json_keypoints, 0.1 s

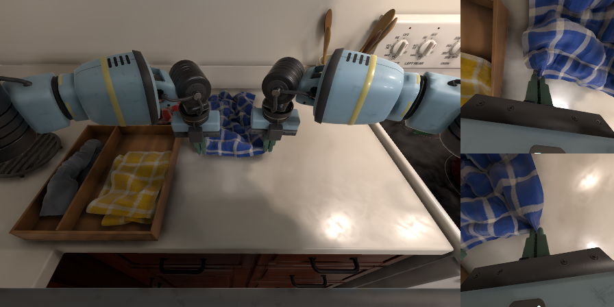R 546 -107 962, 7 0 -100, -5 -100 0, 2. L 542 82 958, 7 1 -100, 3 -100 0, 2. Base. Head 0 49. Camera 159 0 1373, 66 0 -75, 0 -100 0
{"right": {"points": [537.7, -106.6, 1081.9, 546.9, -95.7, 962.2, 545.8, -117.9, 962.2]}, "left": {"points": [534.0, 81.6, 1077.6, 542.5, 71.0, 957.8, 541.9, 93.4, 957.9]}, "base": [0.0, 0.0, 0.000], "head": [0.000, 0.849]}

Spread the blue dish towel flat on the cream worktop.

{"right": {"points": [527.7, -112.7, 1101.2, 548.0, -102.8, 982.9, 547.9, -122.8, 982.9]}, "left": {"points": [526.2, 77.2, 1100.3, 546.6, 67.4, 982.0, 546.7, 87.4, 982.1]}, "base": [0.0, 0.1, 0.000]}
